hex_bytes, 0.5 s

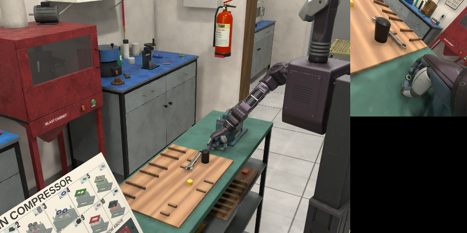R 195 777 1416, -1 98 -20, -100 0 7, 13, tips 14 21 90, 14 57 91, 5 37 62, -9 34 55, -18 33 50. Base. Camera 775, 0 39 92, 100 0 0

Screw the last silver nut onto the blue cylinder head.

7DA7EB7F08365A66C7D48800800800800800800800800800800800800800800800800800800
